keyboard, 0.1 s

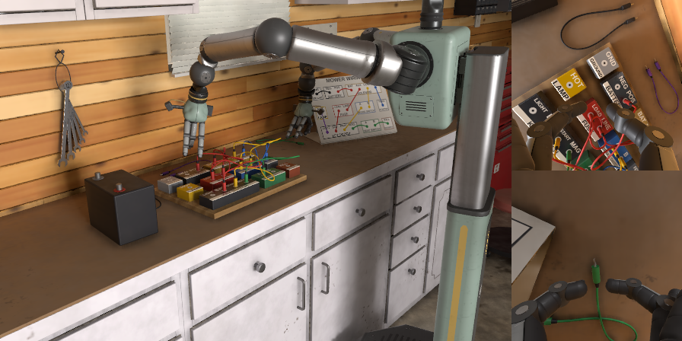R 197 614 2184, -7 99 -10, -56 -12 -82, 20, tips 0 -20 129, 23 102 129, 0 18 131, -23 96 135. L -224 457 1587, -25 95 16, -18 -21 96, 24, tips 0 21 145, 23 -103 129, 0 -20 147, -23 -103 129. Base. Camera 658, -1 33 94, 100 2 0

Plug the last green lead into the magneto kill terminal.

R> a1 f11 s1 x1
